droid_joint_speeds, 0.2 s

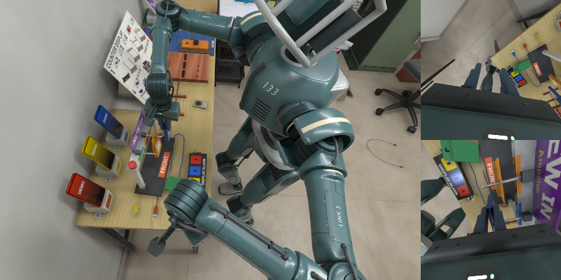R joints 95 28 -98 108 -88 83 -171, 406 -70 193, -1 0 -100, 94 -35 -1, 13. L joints 100 70 -86 114 99 -102 -114, 392 325 294, -1 2 -100, 37 -93 -2, 42. Torso joints 465. Base. Camera 409 456 906, -18 -51 -84, -97 24 6

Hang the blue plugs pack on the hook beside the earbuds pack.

[-0.20, 0.02, 0.17, -0.11, -0.14, 0.13, -0.11, 0.90, -0.02, 0.01, -0.01, 0.01, -0.02, 0.03, 0.00, 0.62, 0.013, 0.000, 0.000, 0.00]
